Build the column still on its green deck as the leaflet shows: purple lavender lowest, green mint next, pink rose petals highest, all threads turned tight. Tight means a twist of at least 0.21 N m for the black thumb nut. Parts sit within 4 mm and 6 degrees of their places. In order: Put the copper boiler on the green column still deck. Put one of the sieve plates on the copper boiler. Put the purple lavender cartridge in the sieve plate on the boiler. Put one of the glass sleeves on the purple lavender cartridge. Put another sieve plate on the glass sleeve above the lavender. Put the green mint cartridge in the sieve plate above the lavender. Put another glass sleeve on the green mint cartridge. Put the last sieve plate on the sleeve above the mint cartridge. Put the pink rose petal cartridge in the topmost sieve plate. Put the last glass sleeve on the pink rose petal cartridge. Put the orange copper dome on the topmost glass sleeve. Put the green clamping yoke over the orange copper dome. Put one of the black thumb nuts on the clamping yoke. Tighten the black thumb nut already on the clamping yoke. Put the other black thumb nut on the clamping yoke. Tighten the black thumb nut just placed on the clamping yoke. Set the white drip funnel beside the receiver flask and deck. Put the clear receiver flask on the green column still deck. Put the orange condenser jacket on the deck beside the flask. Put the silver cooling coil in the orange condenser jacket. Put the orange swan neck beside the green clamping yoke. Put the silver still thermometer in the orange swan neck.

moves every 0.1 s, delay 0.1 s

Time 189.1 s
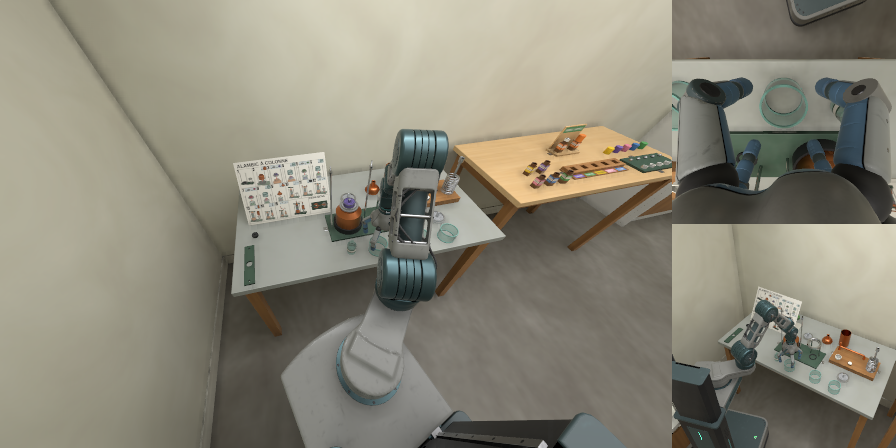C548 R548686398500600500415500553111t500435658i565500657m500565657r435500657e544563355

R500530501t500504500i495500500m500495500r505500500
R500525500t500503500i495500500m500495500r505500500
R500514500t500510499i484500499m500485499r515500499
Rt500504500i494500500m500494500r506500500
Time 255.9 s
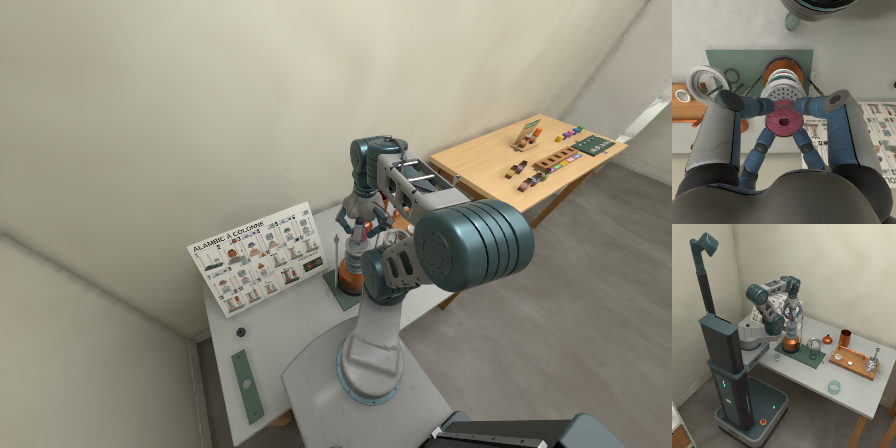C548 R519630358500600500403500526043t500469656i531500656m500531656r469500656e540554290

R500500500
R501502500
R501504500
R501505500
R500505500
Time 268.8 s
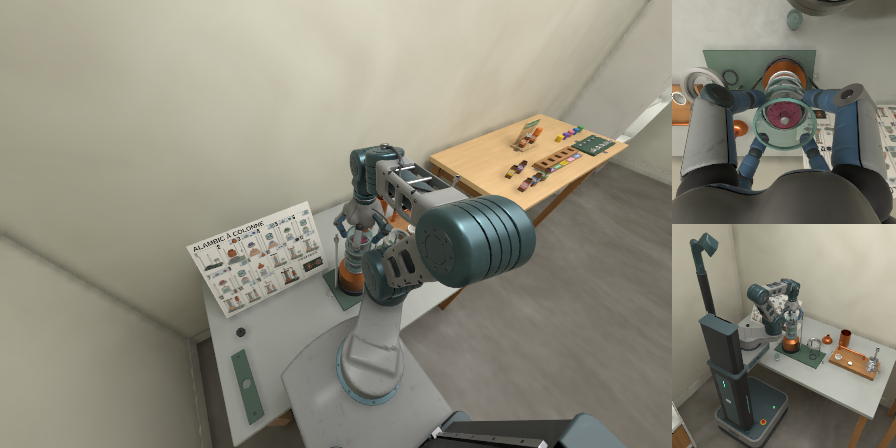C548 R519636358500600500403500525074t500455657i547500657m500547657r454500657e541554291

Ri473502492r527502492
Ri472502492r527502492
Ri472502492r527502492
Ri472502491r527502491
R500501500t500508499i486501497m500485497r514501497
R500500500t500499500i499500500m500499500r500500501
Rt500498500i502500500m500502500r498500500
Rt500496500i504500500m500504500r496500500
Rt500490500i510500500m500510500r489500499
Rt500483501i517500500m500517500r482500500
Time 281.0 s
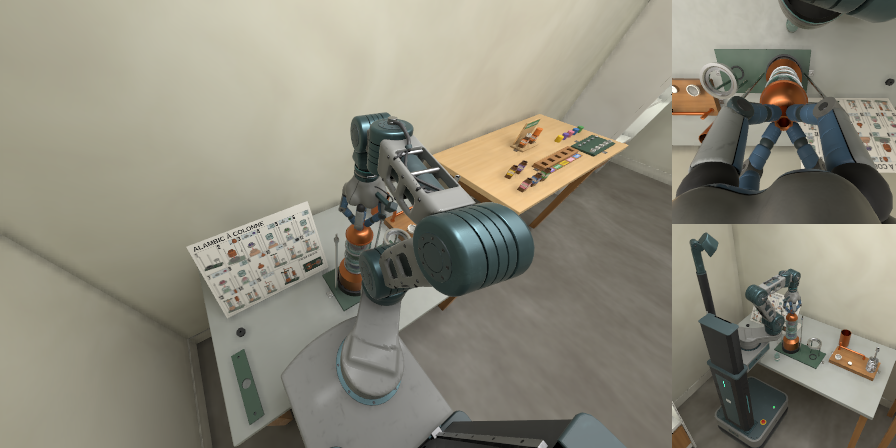C548 R519618358500600500403500525016t500482655i517500656m500517656r482500656e540555290

R501499500
R501501500
hold
R500501500
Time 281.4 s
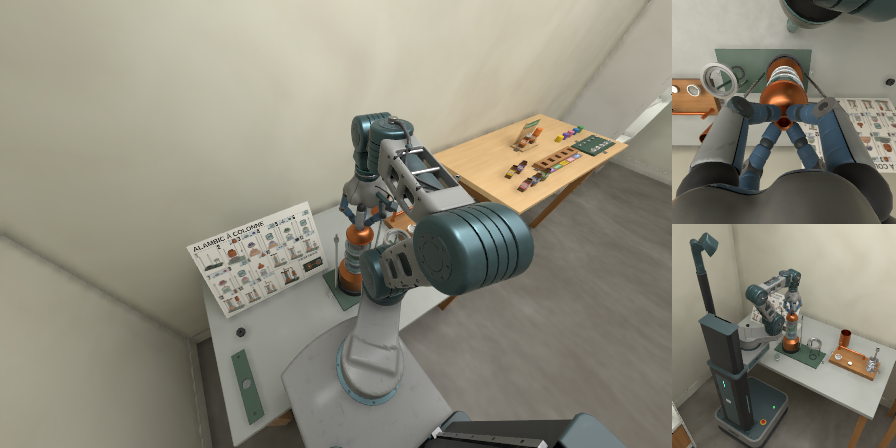C548 R519618359500600500403500525016t500482655i517500656m500517656r482500656e540555289

R500502500
hold
R499501500
R500500500
R501500499
R501499499t500522487i460501467m500460468r539501469
R501498498
R500499498
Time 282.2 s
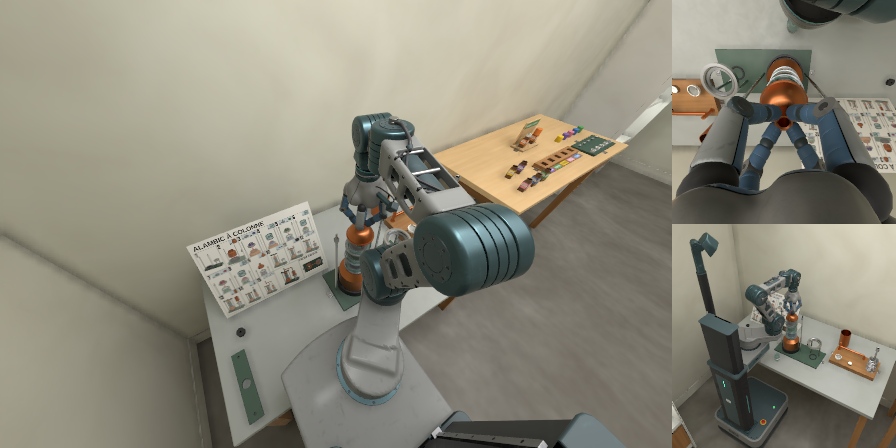C548 R519618358500600500403500525016t500482655i517500656m500517656r482500656e540555289

R500501499
hold
R500502500
hold
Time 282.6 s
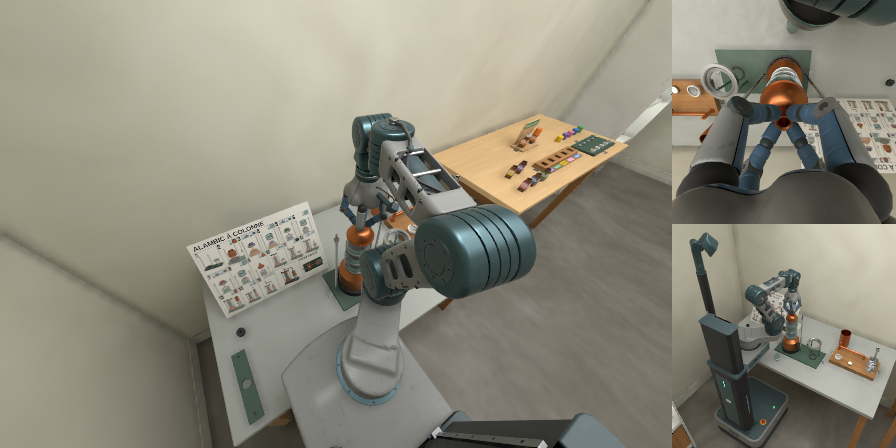C548 R519618358500600500403500525016t500482655i517500656m500517656r482500656e540555289

R500502501
R499501501
R499500500
R499500499
R499499499
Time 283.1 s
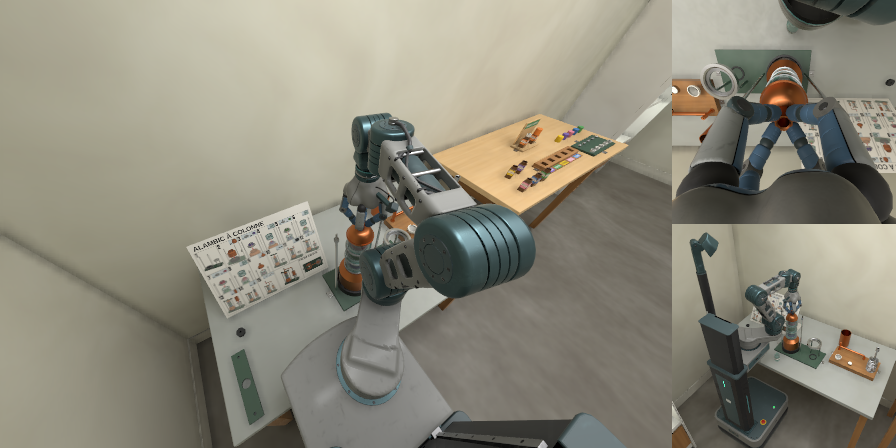C548 R519618358500600500403500525016t500482655i517500656m500517656r482500656e540555289

R498498499
R498499500
R499501500
R500502500
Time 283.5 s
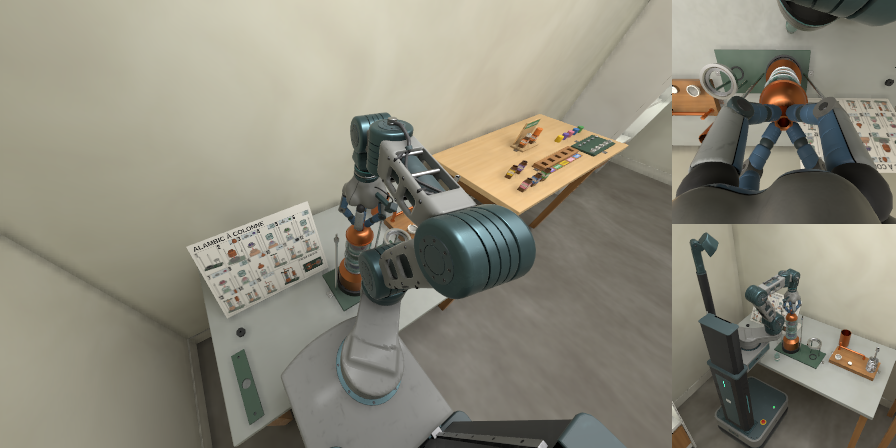C548 R519618358500600500403500525016t500482655i517500656m500517656r482500656e540555289

R500502500
hold
R501501500i460501467r540501468
R500500501
hold
R499500501
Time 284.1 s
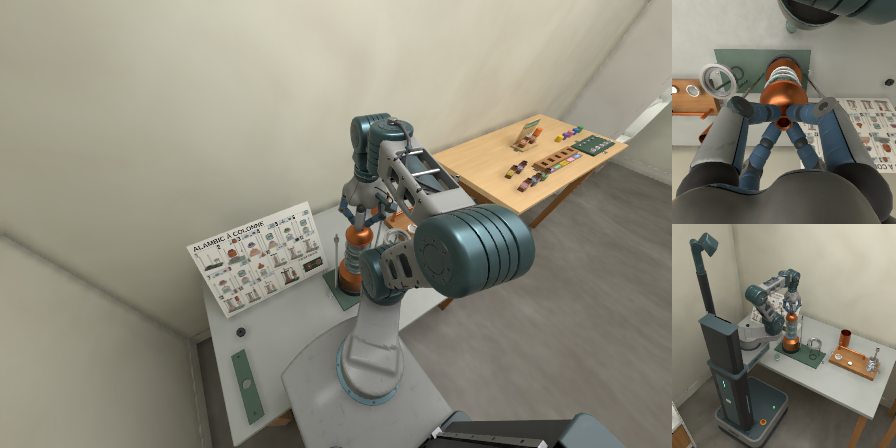C548 R519618358500600500403500525016t500482655i517500656m500517656r482500656e540555289

R499498502
R499499502
R500501500
hold
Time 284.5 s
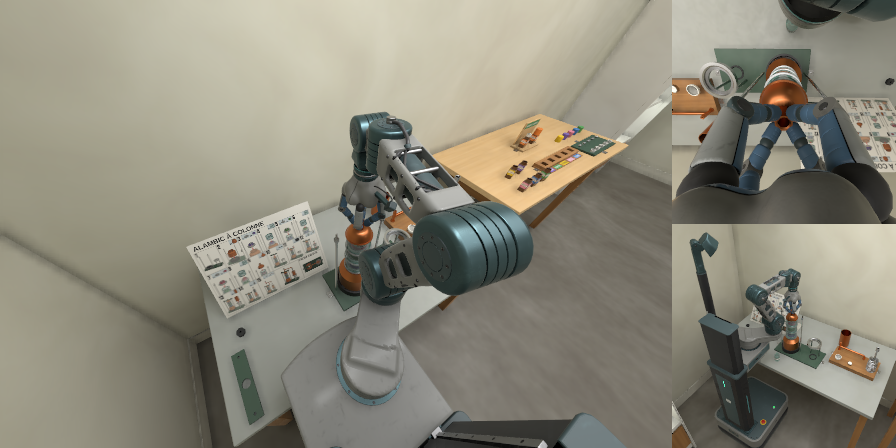C548 R518618358500600500403500525016t500482655i517500656m500517656r482500656e540555290

R500501500
R500502500
hold
R500501500
R500500501
R501500502
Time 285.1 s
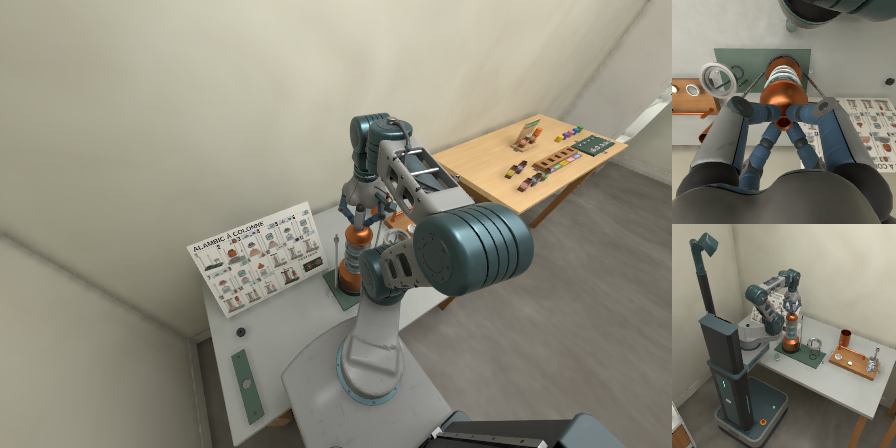C548 R518618358500600500403500525016t500482655i517500656m500517656r482500656e540555289

R501499501
R501498501
R501499501
R501501501t500521488i459501467r540501468
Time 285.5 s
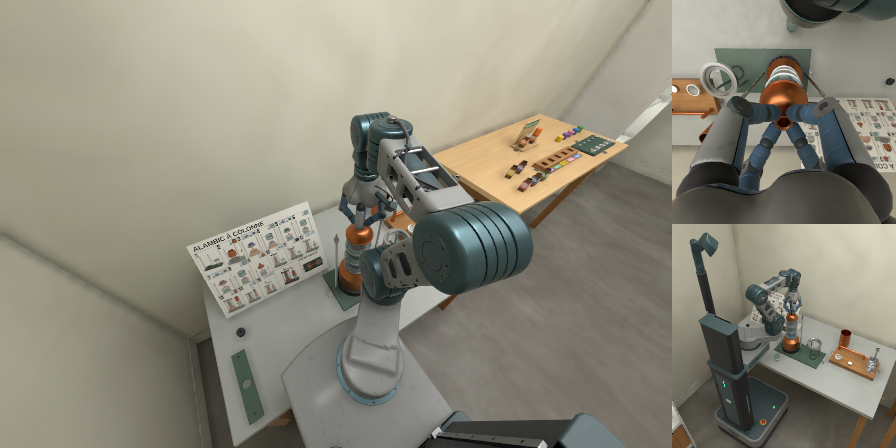C548 R519618359500600500403500525016t500482655i517500656m500517656r482500656e540555290

hold
R500502500
hold
R499501499
hold
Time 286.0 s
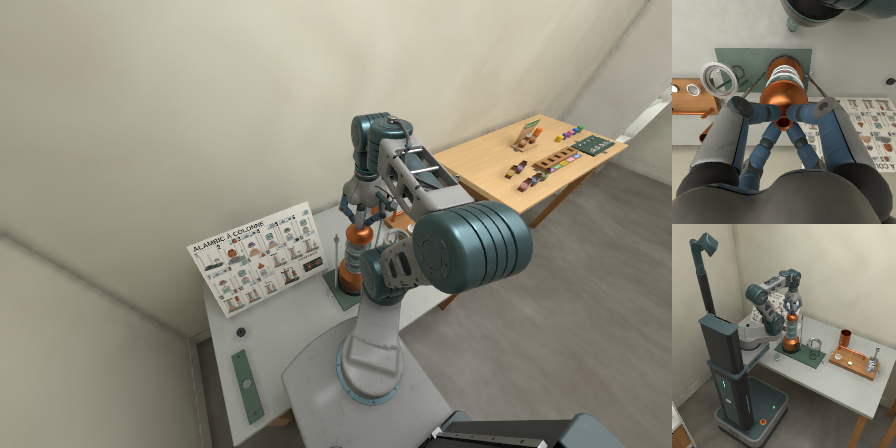C548 R519618359500600500403500525016t500482655i517500656m500517656r482500656e540555290

R501500500
R502500500
R501499499
R501498499
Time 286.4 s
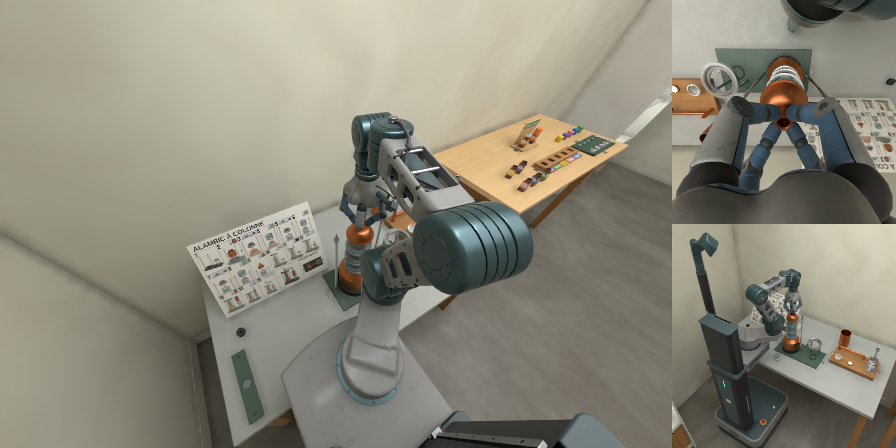C548 R519618359500600500403500525016t500482656i517500656m500517656r482500656e540555290

R501499499
R501501500
hold
R500502500
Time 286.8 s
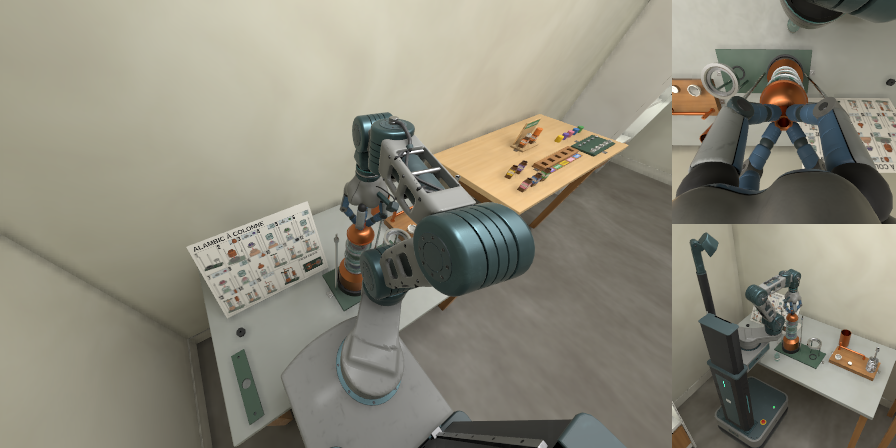C548 R520618359500600500403500525016t500482656i517500656m500517656r482500656e540555289

hold
R499502501
R499501501
R501500499
R501500498
R500499499
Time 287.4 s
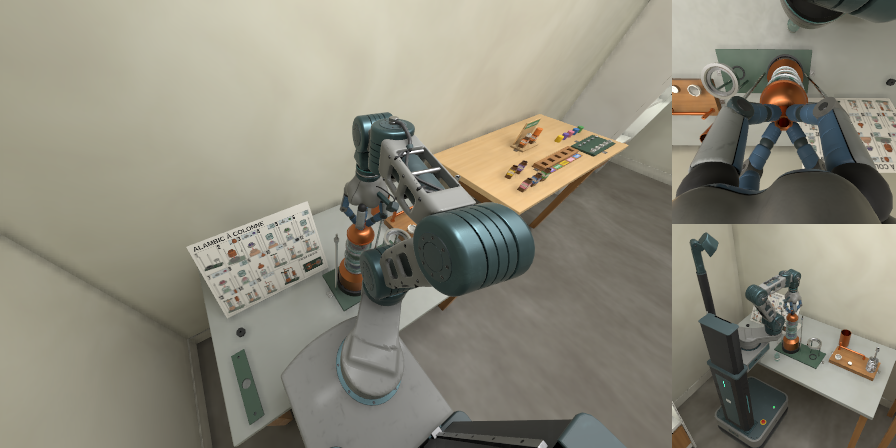C548 R520618358500600500403500525016t500482656i517500656m500517656r482500656e540555289

R499498498
R500499499
R501501499
R501502500
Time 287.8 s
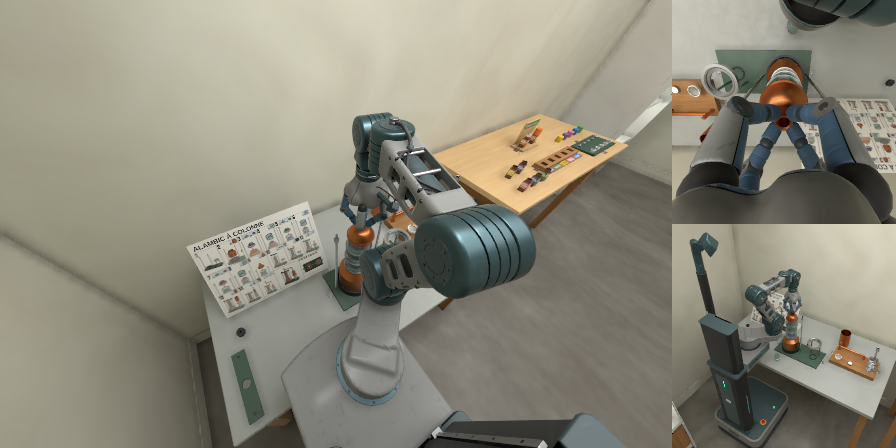C548 R520618358500600500403500525016t500482656i517500656m500517656r482500656e540555289

R500502500
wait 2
R500500499
R499500499
R499500499
R499498498t500521489i459501466m500460467r540501467
R499499499
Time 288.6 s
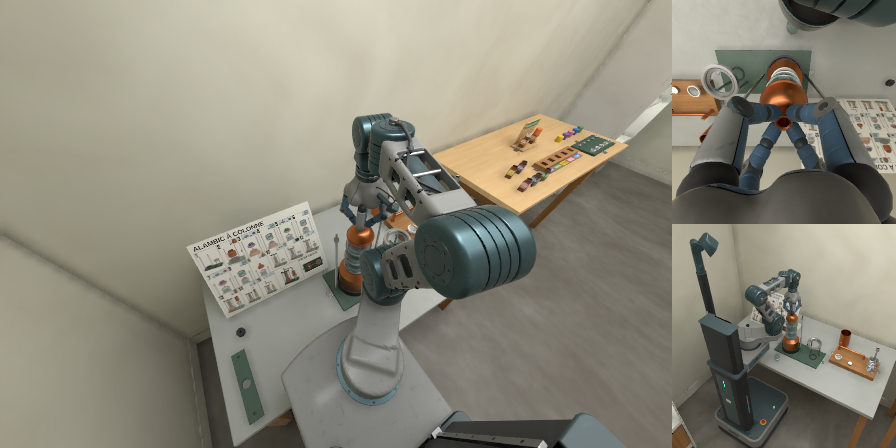C548 R520618358500600500403500525016t500482656i517500656m500517656r482500656e540555289

R499500500
R499502500
hold
R500502500
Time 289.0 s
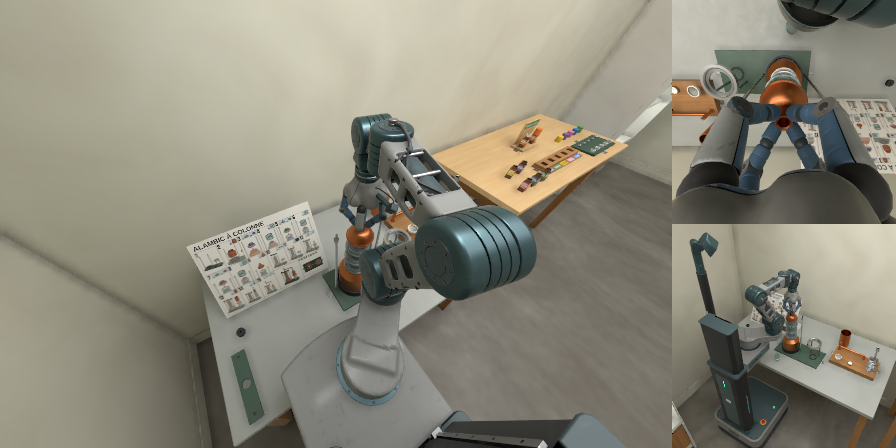C548 R519618357500600500403500525016t500482656i517500656m500517656r482500656e540555289

R501502501
R500500500
R498500500
R499500500
R499498501
R499499500
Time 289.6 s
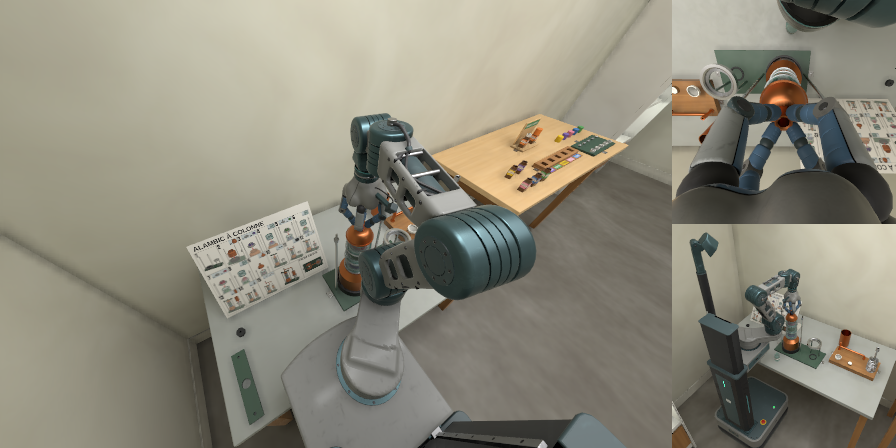C548 R519618358500600500403500525016t500482656i517500656m500517656r482500656e540555289

R499501500
hold
R500502500
hold
R500501500
R500500500
R499499501
R498500501
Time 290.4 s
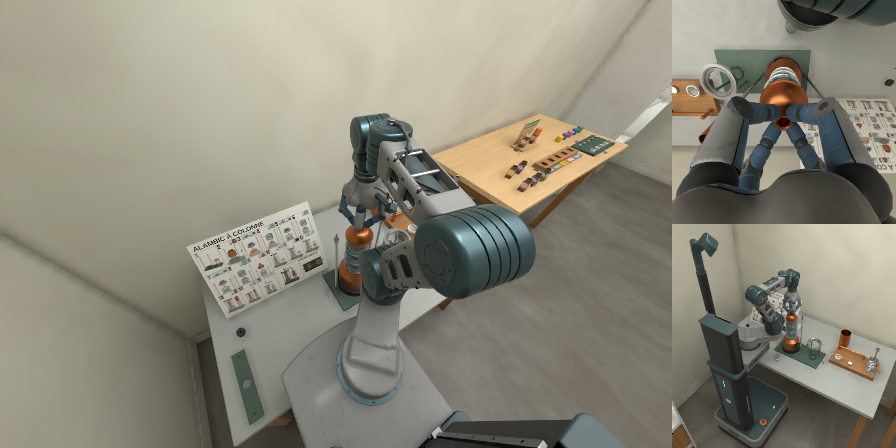C548 R519618358500600500403500525016t500482656i517500656m500517656r482500656e540555289

R499499501
R500498501
R500499501
R499501501
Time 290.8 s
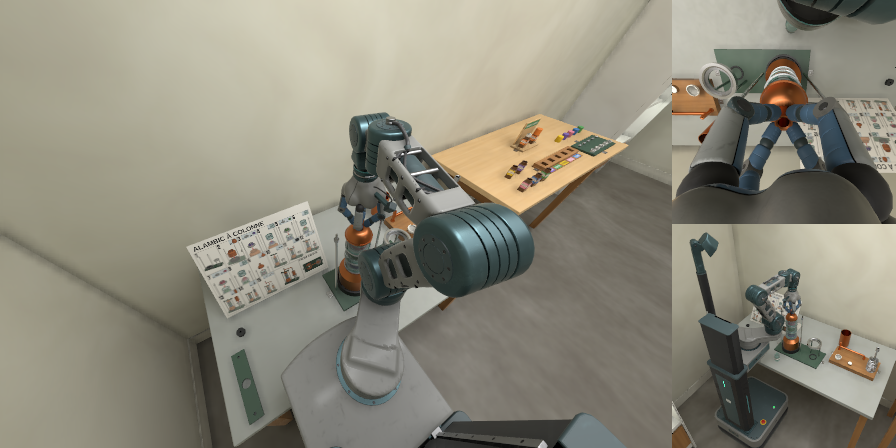C548 R518618358500600500403500525016t500482656i517500656m500517656r482500656e540555289

R499502500
R500502500
hold
R500501499
R500500500
R501500502
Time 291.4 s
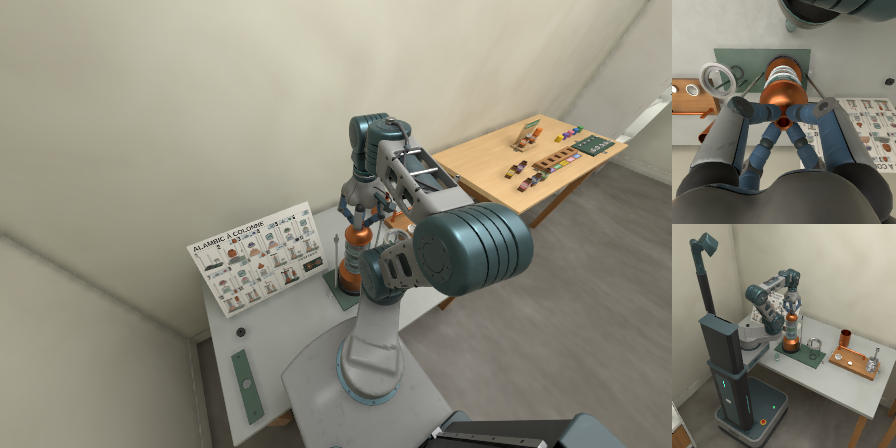C548 R518618358500600500403500525016t500482656i517500656m500517656r482500656e540555289

R500500501
R500498501
R501499501
R500501501
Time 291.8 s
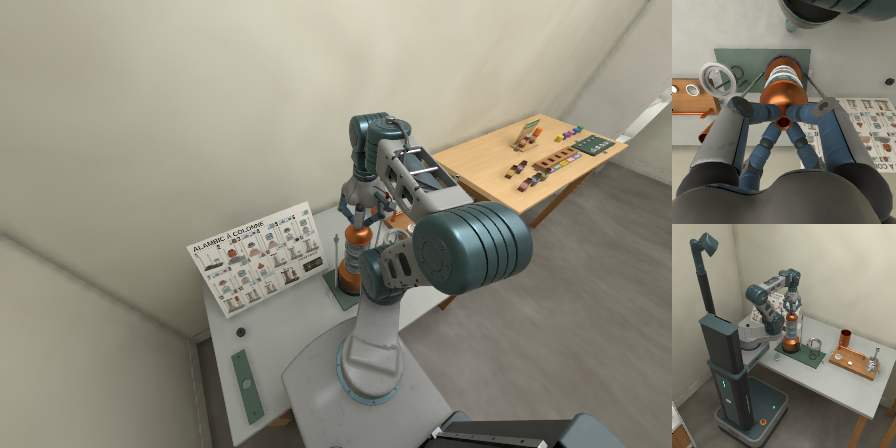C548 R518618359500600500403500525016t500482656i517500656m500517656r482500656e540555290

hold
R500502500
R500502500
hold
R500500500
R501499501
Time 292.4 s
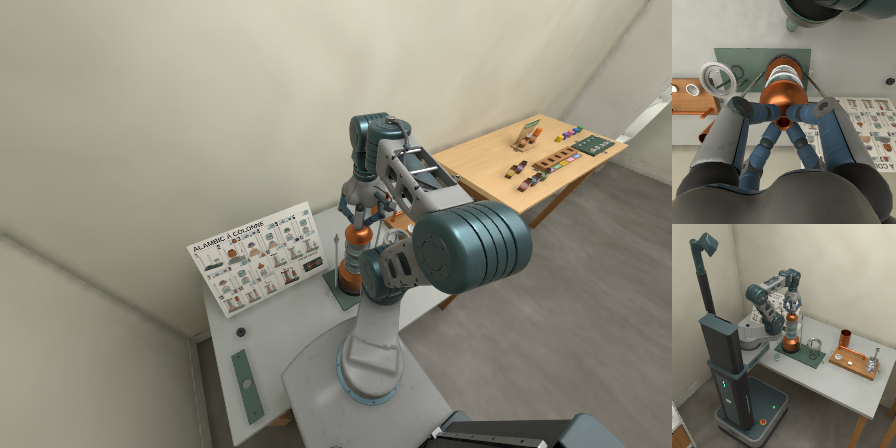C548 R518618359500600500403500525016t500482656i517500656m500517656r482500656e540555290

hold
R501499501
R502498501
R501499501
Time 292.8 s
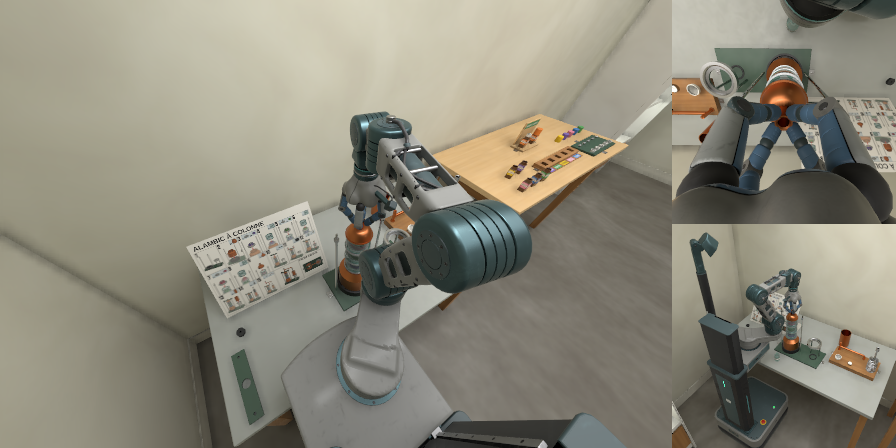C548 R519618359500600500403500525016t500482656i517500656m500517656r482500656e540555290

R500501500m501461468
R500502500
R500502500
hold
hold
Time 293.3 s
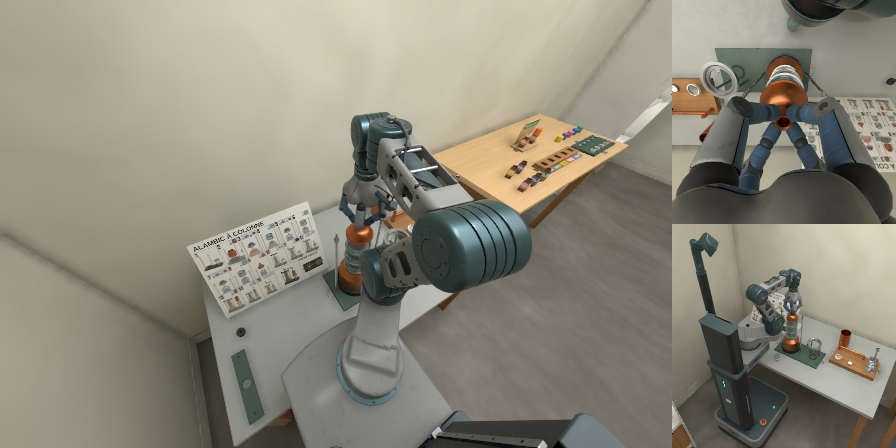C548 R519618359500600500403500525016t500482656i517500656m500517656r482500656e540554290

R501501500
R502500500
R501500500
R501499499
R502498499
R501500500
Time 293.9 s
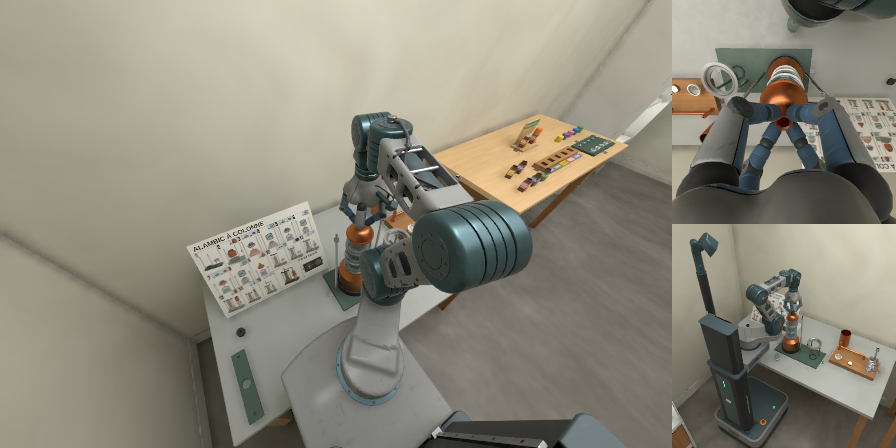C548 R519618359500600500403500525016t500482656i517500656m500517656r482500656e540555290

hold
R500502500
R500502500
hold
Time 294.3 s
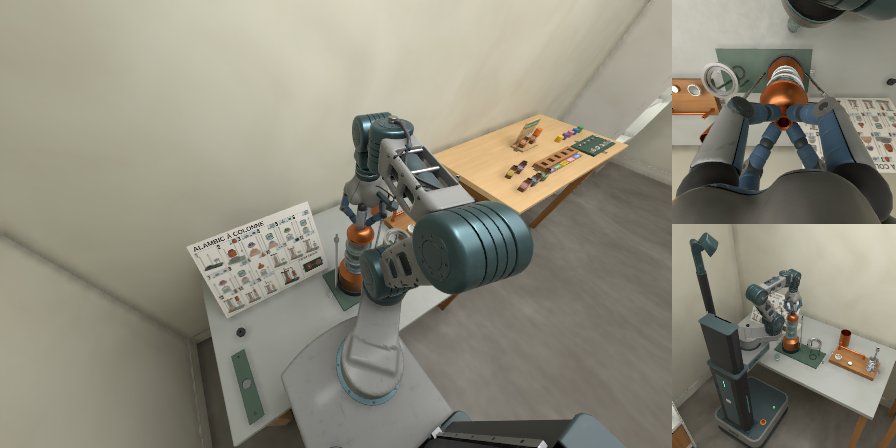C548 R520618359500600500403500525016t500482656i517500656m500517656r482500656e540555290

R500501501
R501500499
hold
R501499499
R501498499
R501499499
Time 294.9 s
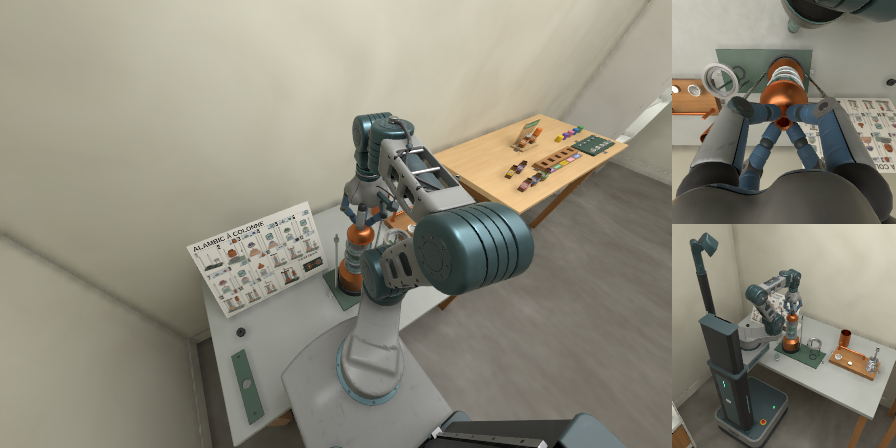C548 R520618359500600500403500525016t500482656i517500656m500517656r482500656e540555290

R501500499
R500502500
R500502500
R500502500
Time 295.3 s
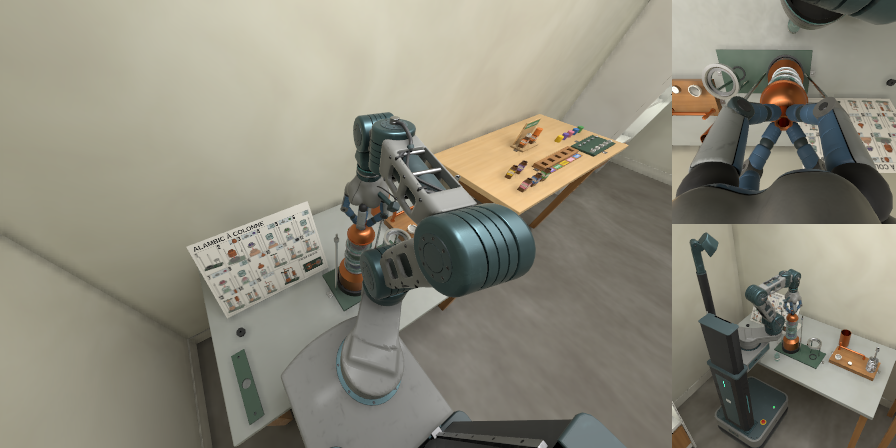C548 R520618359500600500403500525016t500482656i517500656m500517656r482500656e540555289

hold
R500501500
R501500498
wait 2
R500500500
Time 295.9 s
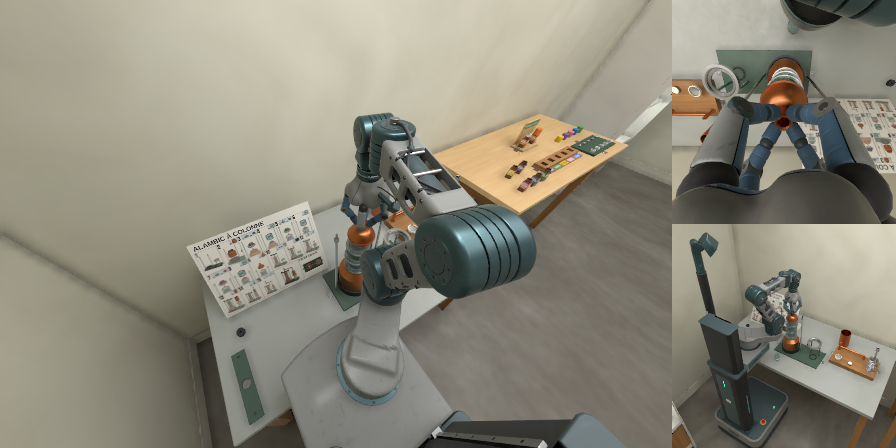C548 R520618358500600500403500525016t500482656i517500656m500517656r482500656e540555289

hold
hold
R500502500
R500503500
R500505500
R501506500
R500499500
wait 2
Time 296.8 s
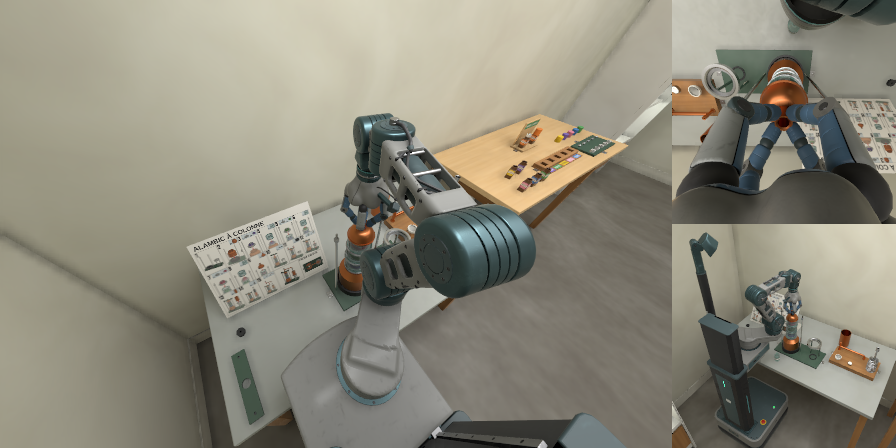C548 R520618358500600500403500525016t500482656i517500656m500517656r482500656e540555289

hold
R501500500
hold
hold
R500501500
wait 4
R501500500
hold
R500499499
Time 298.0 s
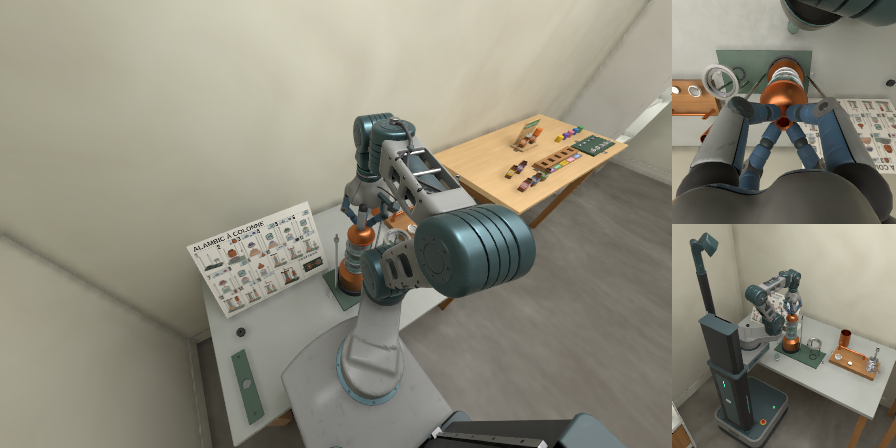C548 R520618358500600500403500525016t500482656i517500656m500517656r482500656e540555289

R499498499m501461469
R499499500
R499501501
R500502500
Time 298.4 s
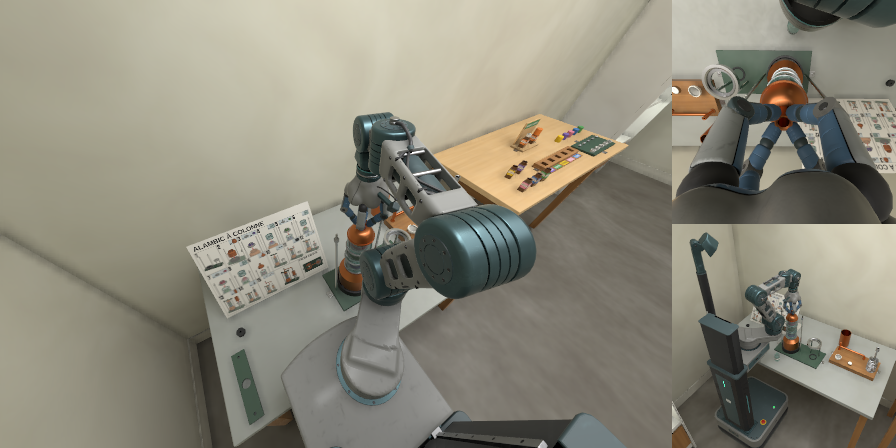C548 R520618358500600500403500525016t500482656i517500656m500517656r482500656e540555289

R500502500
hold
R500501499
R500500500
R500500502
hold
